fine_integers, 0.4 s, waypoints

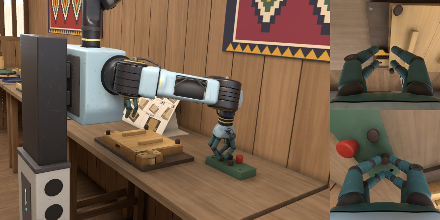R 547 -162 854, 4 10 -99, -92 38 0, 13, tips 19 -14 129, 19 15 130, -19 5 126, -19 -5 126. L 382 299 934, 0 0 -100, 0 -100 0, 25, tips 18 20 131, 19 -21 131, -19 -21 131, -19 21 131. Base. Camera -428 -1058 1313, 59 78 -22, 80 -59 6
54738,-16205,85411,-16989,25397,916,1253,1887,-1387,12939,1857,1486,13008,-1857,475,12589,-1857,-506,12623,38151,29904,93383,-31406,24,16,2484,1848,2045,13083,1857,-2059,13098,-1857,-2097,13062,-1857,2103,13140,0,0,0

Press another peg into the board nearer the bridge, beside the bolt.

54712,-16195,86958,-16989,25394,918,56,1877,1357,11334,1857,-2543,10047,-1857,-2461,10325,-1857,2428,10346,38141,29909,93385,-31407,23,17,2489,1848,2065,13088,1857,-2049,13103,-1857,-2047,13057,-1857,2095,13146,6,3,1
